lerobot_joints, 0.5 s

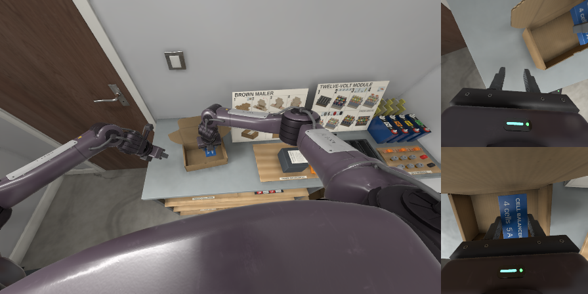R joints 64 16 -89 68 -65 -30 136, 543 -43 101, 21 0 -98, 1 -100 0, 54. L joints 58 52 -78 95 -57 -19 91, 522 194 151, 26 -21 -94, -53 -85 4, 40. Torso joints 883. Base. Head -12 58. Camera 125 -13 779, 51 -11 -85, -21 -98 0
{"right_j1.pos": 64.2, "right_j2.pos": 15.5, "right_j3.pos": -89.4, "right_j4.pos": 68.5, "right_j5.pos": -64.8, "right_j6.pos": -29.7, "right_j7.pos": 135.6, "right_grip.pos": 50, "left_j1.pos": 58.3, "left_j2.pos": 51.8, "left_j3.pos": -78.4, "left_j4.pos": 95.0, "left_j5.pos": -56.9, "left_j6.pos": -19.2, "left_j7.pos": 90.6, "left_grip.pos": 36, "t1.pos": 882.9, "forward.pos": 0.0, "left.pos": 0.0, "turn_left.pos": 0.0, "pan.pos": -12.1, "tilt.pos": 58.0}

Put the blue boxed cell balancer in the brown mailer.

{"right_j1.pos": 62.1, "right_j2.pos": 13.7, "right_j3.pos": -91.5, "right_j4.pos": 63.7, "right_j5.pos": -60.1, "right_j6.pos": -29.1, "right_j7.pos": 132.6, "right_grip.pos": 46, "left_j1.pos": 58.3, "left_j2.pos": 51.7, "left_j3.pos": -78.4, "left_j4.pos": 95.0, "left_j5.pos": -56.9, "left_j6.pos": -19.2, "left_j7.pos": 90.5, "left_grip.pos": 36, "t1.pos": 882.9, "forward.pos": 0.0, "left.pos": 0.0, "turn_left.pos": 0.0, "pan.pos": -12.0, "tilt.pos": 58.0}
